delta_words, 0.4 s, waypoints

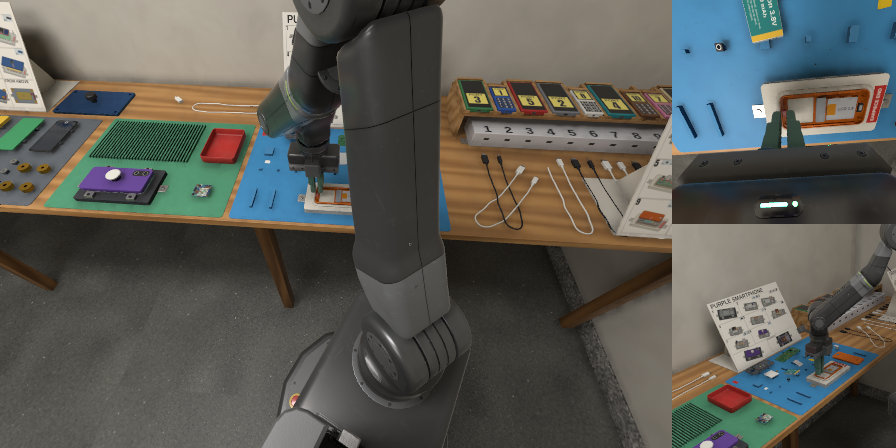R -47 552 511, 0 100 0, 100 0 -7, 7. Base. Camera 597, 0 81 58, 100 0 0

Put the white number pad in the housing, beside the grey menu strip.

R left 28 up 18 away 72 cw 1 open 39
